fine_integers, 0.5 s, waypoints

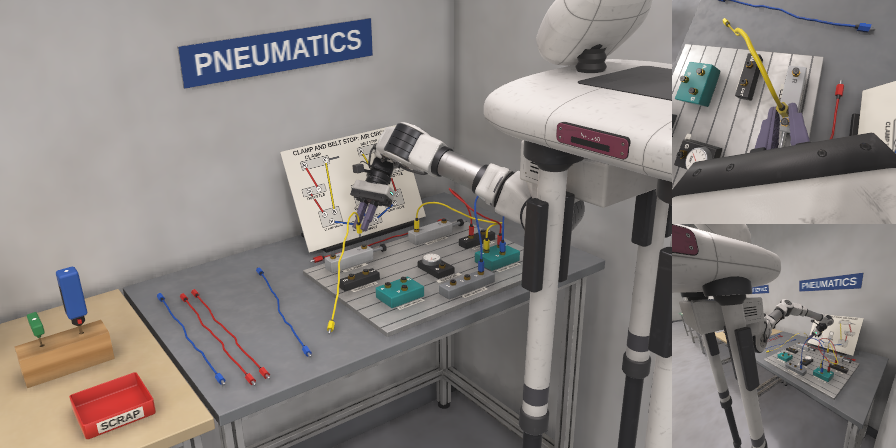R 819 96 115, -24 62 -75, 93 37 0, 14. Base. Camera -708 1072 892, 79 -47 -39, -53 -85 -6
81900,9579,11465,-13943,-20598,-5381,1440,0,0,0

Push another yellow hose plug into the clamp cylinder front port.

81539,8625,9865,-13656,-20161,-5753,40,48,69,-1
